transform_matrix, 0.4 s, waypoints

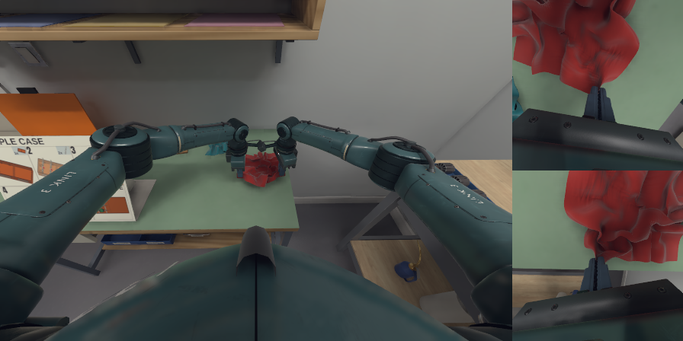R 573 -104 54, 0 0 -100, 97 26 0, 3. L 566 64 52, 0 1 -100, -100 0 0, 2. Base. Head 0 48. Camera 109 0 577, 67 0 -74, 0 -100 0
right matrix: -0.261 0.965 -0.004 0.573 0.965 0.261 0.004 -0.104 0.005 -0.003 -1.000 0.054; gripper: 0.003
left matrix: 0.003 -1.000 -0.001 0.566 -1.000 -0.003 0.012 0.064 -0.012 0.001 -1.000 0.052; gripper: 0.002
base: 0.000 0.000 0.000
head: 0.000 0.837

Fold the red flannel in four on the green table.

right matrix: -0.252 0.968 -0.002 0.528 0.968 0.252 0.003 -0.104 0.004 -0.001 -1.000 0.095; gripper: 0.005
left matrix: -0.010 -1.000 -0.009 0.526 -1.000 0.010 0.010 0.080 -0.010 0.009 -1.000 0.094; gripper: 0.000
head: 0.001 0.837
